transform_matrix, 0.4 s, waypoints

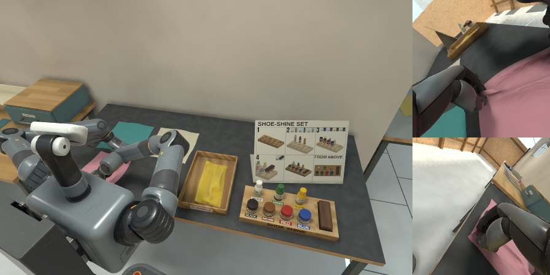R 260 281 15, 0 3 -100, -21 98 3, 7, tips 18 39 119, 25 62 123, 6 63 122, -13 40 64. L 464 303 14, -1 -3 -100, -19 98 -3, 7, tips 18 -38 121, 25 -61 123, 6 -63 122, -13 -40 60. Base. Camera -182 -542 994, 66 35 -66, 44 -90 -3
right matrix: -0.978 -0.211 0.003 0.260 -0.210 0.977 0.031 0.281 -0.009 0.030 -1.000 0.015; gripper: 0.007; thumb: 0.018 0.039 0.119; index: 0.025 0.062 0.123; middle: 0.006 0.063 0.122; ring: -0.013 0.040 0.064
left matrix: -0.982 -0.187 -0.009 0.464 -0.187 0.982 -0.027 0.303 0.014 -0.025 -1.000 0.014; gripper: 0.007; thumb: 0.018 -0.038 0.121; index: 0.025 -0.061 0.123; middle: 0.006 -0.063 0.122; ring: -0.013 -0.040 0.060
base: 0.000 0.000 0.000

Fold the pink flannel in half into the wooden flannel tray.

right matrix: -0.978 -0.210 0.002 0.260 -0.210 0.977 0.035 0.283 -0.009 0.033 -0.999 0.015; gripper: 0.000; thumb: 0.018 0.047 0.117; index: 0.024 0.055 0.122; middle: 0.006 0.057 0.121; ring: -0.013 0.041 0.062
left matrix: -0.982 -0.187 -0.010 0.465 -0.187 0.982 -0.027 0.298 0.015 -0.025 -1.000 0.014; gripper: 0.028; thumb: 0.017 -0.023 0.124; index: 0.026 -0.068 0.125; middle: 0.006 -0.069 0.125; ring: -0.013 -0.040 0.066
